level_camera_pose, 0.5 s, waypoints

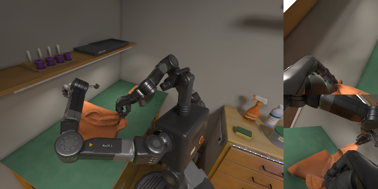R -66 512 600, -9 99 4, -100 -9 2, 0, tips 15 36 123, 21 48 125, 3 46 125, -12 47 122, -28 49 110. L -394 512 753, -35 92 17, 52 34 -78, 0, tips 14 -40 125, 22 -49 125, 7 -51 125, -13 -47 122, -28 -49 110. Base. Camera 776, 4 52 85, 100 -8 0
R483628400491599504400491502000t500500500i500500500m500500500r500500500l500500500 L402628438465592517552534422000t500500500i500500500m500500500r500500500l500500500 B500500500

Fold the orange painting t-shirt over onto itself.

R491628417491599504400491502000t505535481i497477488m502490494r500501500 L409628455465592517552534422000t506459477i496523488m498511494
